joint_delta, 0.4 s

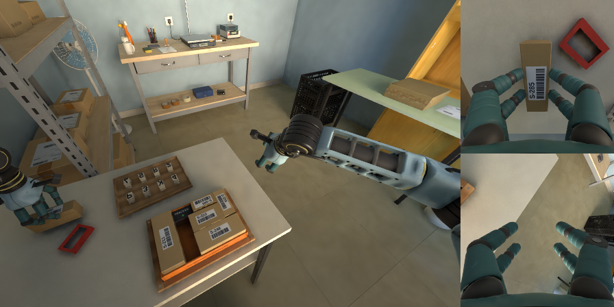R joints 75 49 -75 115 -127 75 -90, 557 -144 980, 58 10 -80, 75 -44 49, 53, tips 19 -35 131, 19 34 131, -19 34 131, -19 -35 131. L joints 71 83 -79 84 88 -82 25, 434 529 888, 0 0 -100, -92 -40 0, 33, tips 19 23 130, 19 -26 131, -19 -25 131, -19 24 131. Torso joints 680. Base. Camera 136 -2 1386, 73 -4 -69, -5 -100 0

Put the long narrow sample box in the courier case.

R500501500500500500500501t500499500i500501500m500501500r500500500 L537542552660520421477485t500484494i500525491m500524491r500476491 B500500500
